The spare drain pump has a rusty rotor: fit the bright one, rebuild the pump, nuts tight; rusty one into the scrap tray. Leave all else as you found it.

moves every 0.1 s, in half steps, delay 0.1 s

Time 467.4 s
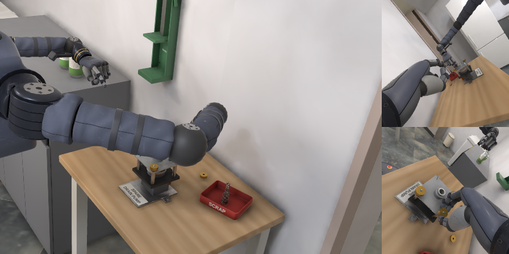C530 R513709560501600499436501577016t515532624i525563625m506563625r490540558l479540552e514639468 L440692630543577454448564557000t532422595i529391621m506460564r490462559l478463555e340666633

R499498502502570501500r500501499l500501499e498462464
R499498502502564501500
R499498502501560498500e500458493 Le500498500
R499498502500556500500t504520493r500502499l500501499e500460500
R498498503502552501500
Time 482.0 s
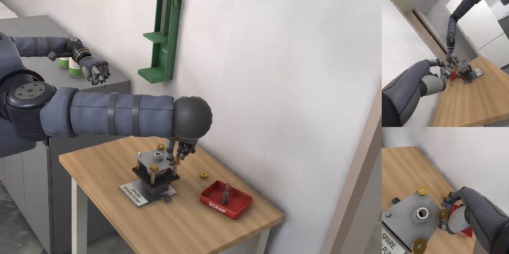C530 R513709560500600501558500581026t515527624i523567625m507567626r490540566l478539560e514623470 L440692630543577454448564557000t532422595i529391621m506460564r490462559l478463555e340666633

R500500500500520500500t500498500i500495500m500494500e501522506
R502500501500552500500t501500500i500497500m500498500
R499502502499584502500t501508498i500498499m499497498l501500499e504520558
R499502502500598500500t502520495i499493498m499493496r500500497l501501498
R499500502498594499500t503528490i498488496m499488494l501500497e495514584
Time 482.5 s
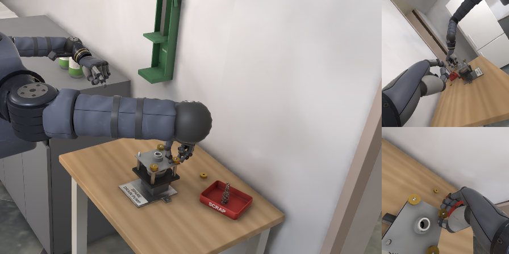C530 R513709560500600501593500537019t513529624i523563625m506562624r490540565l479539559e514629480 L441692630543577454448564557000t532422595i529391621m506460564r490462559l478463555e340666633

R499498502498560499500t505528490r500500497l501500497
Rt508527490i498488496m500487495r500500497l501500498
R500498500500504500500t511526491r500500497l500500498
Rt512526490r500500497l500500498
R500500500500506500500t512525491i498490496r500500497l500500498
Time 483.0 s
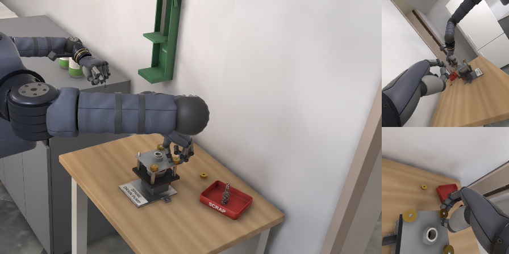C530 R512709560500600500599500512016t509531623i523561625m507563625r490540561l479539555e514630487 L441692630543577454448564557000t532422595i529391621m506460564r490462559l478463555e340666633

R502500501500532500500t512523492i498491497m498488495l500501498
R502500501500556500500t513522493r500501498l500501498
R500500500500542500500t514521493i499492497m499489495r500501498
Rt511520494i499494498l500501499
Rt506518494r499501499l500501499
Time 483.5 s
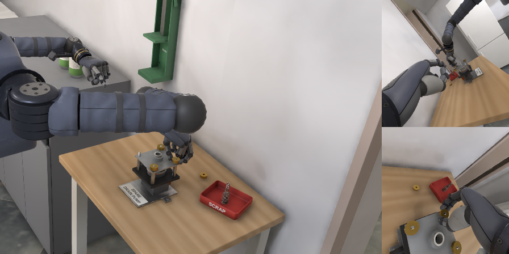C530 R513709561500600501599500484016t516531624i523560624m506564625r490541557l479540552e513633493 L440692630543577453447564557000t532422595i529391621m506460564r490462559l478463555e340666633

Rt505519493m499487495
Rt503515495i499496498m499490496r500501499
R499502497t501505499i500498499m499497499r501500500
Rt500499500i500501500m500501500
R501502496t501498500i500502500m500502500
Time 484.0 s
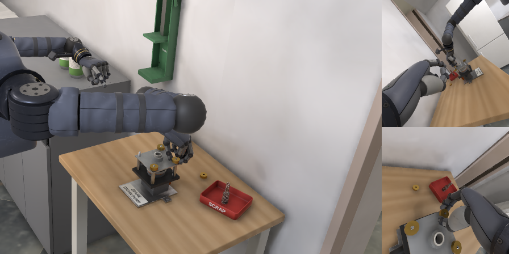C530 R512709561500600501599500484018t516530624i524561624m507566625r491541557l478541551e513633493 L440692630543577453448564557000t532422595i529391621m506460564r490462559l478463555e340666633

R502496497t501497500i500503500m500503500
R504476501t501496500i500504500m500504500
R507454507500496500500t499495500i500506501m500503500r499499504l500500503e501466496
R520448521500482500500l500499503e501466491
R532458532500466500500t499498500r499501505l500498506e501472488
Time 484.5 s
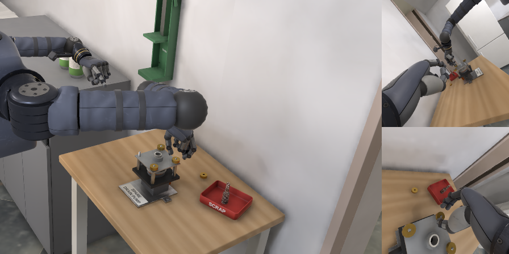C530 R514703561500600500599500487029t516524624i524567625m507570625r490540559l478541553e513629492 L441692630543577454448564557000t532422595i529391621m506460564r490462559l478463555e340666633

R538476533500442500500t499500500i500502500r500500505
R541490533500422500500l501499504
R547498537500412500500r500499503e505494455
R553500544501410498500r500500502l501500502e503500463
R546506542503416499500l500500501e502504480
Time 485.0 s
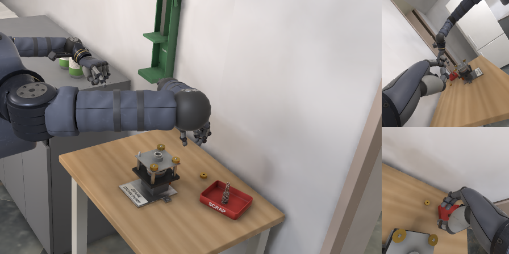C530 R527698573500600499582501557031t515524624i524570625m507570625r490540565l479539559e514625482 L441692630543577454448564557000t532422595i529391621m506460564r490462559l478463555e340666633

R537514535502424501500e500496493
R531520529503432499500e500500507
R529526525503442499500e501520513
R525532520501448498500e500536517
R522540518501450498500
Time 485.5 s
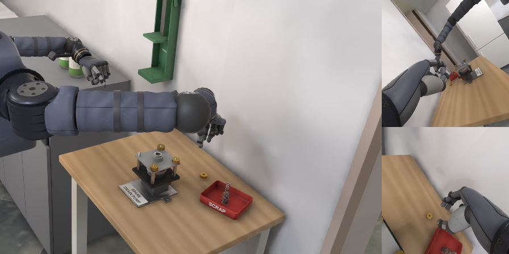C530 R535704581500600499535501594031t515524624i524570625m507570625r490540566l479539560e514628484 L440692630543577454448564557000t532422595i529391621m506460564r490462559l478463555e340666633

R517556517501448498500
R515570513500446500500e487604525
R508582506500446500500
R504586498501448498500
R500572500501456498500
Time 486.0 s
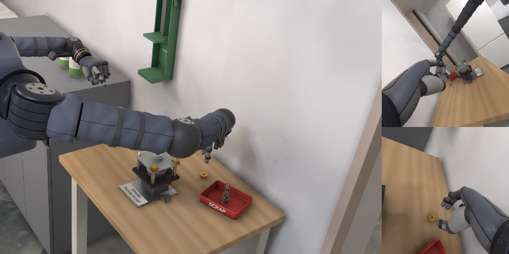C530 R538721584499600500491500600031t515524624i524570625m507570625r490540566l479539560e511648490 L441692630543577454448564557000t532422595i529391621m506460564r490462559l478463555e340666633

R500554500501468498500
R500528500501482498500
hold
hold
hold
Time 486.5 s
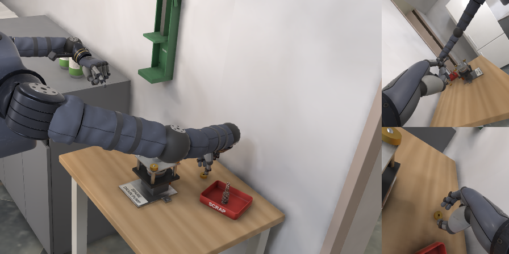C530 R538731584500600500472499596031t515524624i524570625m507570625r490540566l479539560e506658499 L440692630543577454448564557000t532422595i529391621m506460564r490462559l478463555e340666633

R500500500
R500508500
R500526500
R502536501
R500532500
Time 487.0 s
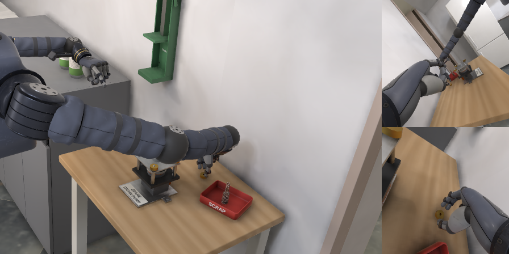C530 R538735584500600500472500596031t515524624i524570625m507570625r490540566l479539560e504661502 L440692630543577454448564557000t532422595i529391621m506460564r490462559l478463555e340666633

R500520500
hold
hold
hold
R500500500
Rt500505500i500496500m499495500
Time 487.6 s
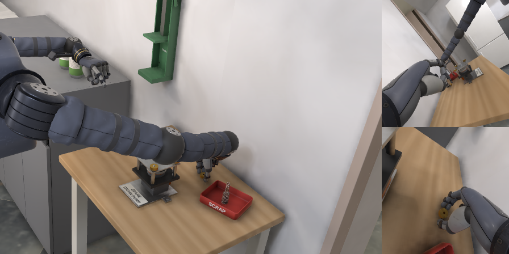C530 R538738584500600500472500596031t515524624i524570625m507570625r490540566l479539560e503663503 L440692630543577454448564557000t532422595i529391621m506460564r490462559l478463555e340666633

hold
Ri500496500m500495500
Rt500504500i500495500m500495500
Rt500504500
Rt500502499i499500500m500499499
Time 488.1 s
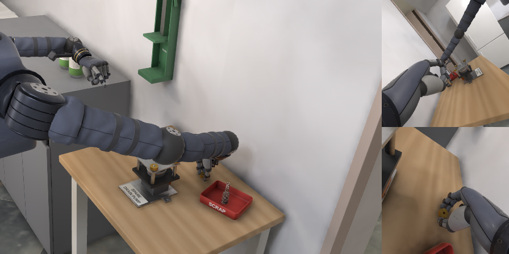C530 R538738584500600500472500596021t515528625i524564625m506564626r490540566l479539560e503663503 L440692630543577454448564557000t532422595i529391621m506460564r490462559l478463555e340666633

Rt501510497i499497499m500496498r500500498l500500498
Rt502518494i499493497m500492496r500500497l501500497
R500492500t502520494i499491497m499490496
R500474500t501513496i499494498m499491497r500500497l501501497
R500462500t500512497r500500497
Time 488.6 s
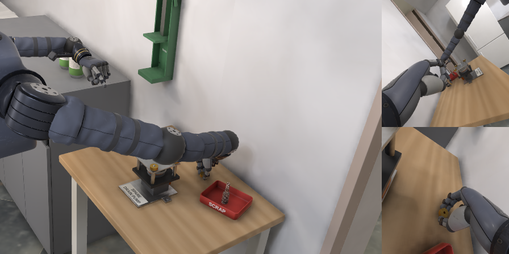C530 R538737584500600500472500596017t516531624i524563625m506564625r490540563l479539557e503662503 L441692630543577454448564557000t532422595i529391621m506460564r490462559l478463555e340666633

R500460500m500492497l501500498
R500468500r500500497l500500498e512476489
R501484498
Rt500513496r500501497l500500498
hold
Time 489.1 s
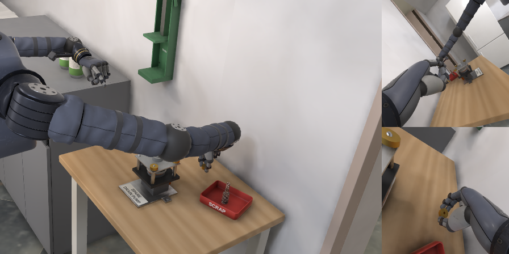C530 R539729584500600500472500596018t515530624i523563625m506563625r490540559l479540553e507657499 L440692630543577454448564557000t532422595i529391621m506460564r490462559l478463555e340666633

Rr500501498l500501498
R497486501500492500500
R497460501500474500500
R500434500500460500500r499501499l500501499
R500420500500454500500t500514496
R494414498499448502500t500517495i499494498m500491496r499501499
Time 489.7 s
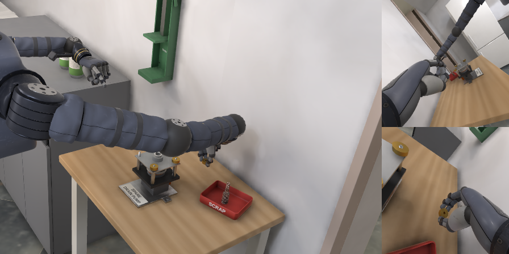C530 R539721584500600500456500590018t515530624i523563625m506563625r490542557l478541551e507654503 L441692630543577454448564557000t532422595i529391621m506460564r490462559l478463555e340666633

R482412495499444502500t501519494i499493498m500490496r500501499
R468420490500438500500i499492498
R454436483500428500500r500501500
R446456480499418502500m500489495
R448474481497408501500
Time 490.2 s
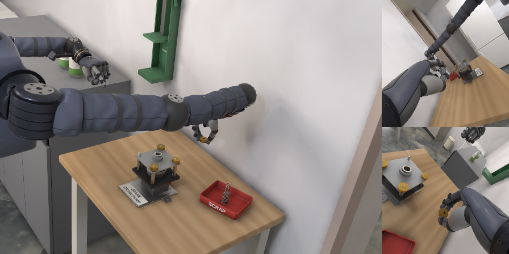C530 R532700582500600501414499552017t515531624i524562625m506563625r490543556l478541551e504644514 L440692630543577454448564557000t532422595i529391621m506460564r490462559l478463555e340666633

R445488481500404500500
R436494480499402502500e492492509
R432502472499402502500e512494482
R427504469499406502500e519496472
R422504468500406500500e520492470
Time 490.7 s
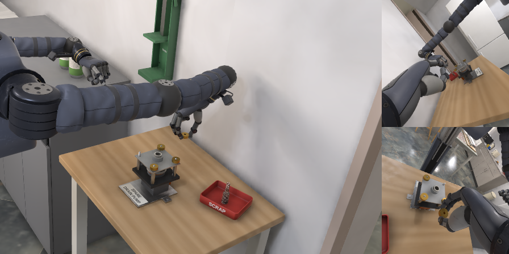C530 R516696576499600501406499465017t515531624i524562625m507563625r490543556l478541551e499640523 L440692630543577453448564557000t532422595i529391621m506460564r490462559l478463555e340666633

R417504472502404501500e515470481
R417506472501404503500e508456496
R429506473499404502500e502462501
R438506477499408502500
R446508480499424502500
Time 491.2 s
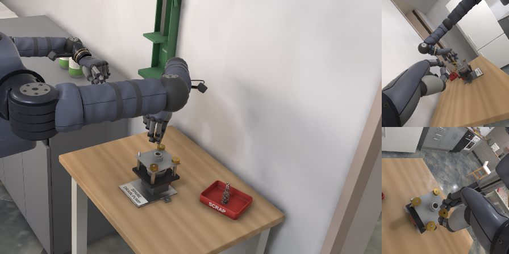C530 R494698568498600500478499403017t515531624i524562625m507563625r490543556l478541551e502632519 L440692630543577453448564557000t532422595i529391621m506460564r490462559l478463555e340666633

R454516483502448501500
R463530487502474501500
R475532490t501518494i499494498m499490496
R489518495t501513496i499496499m499492497
R498506499499502502500
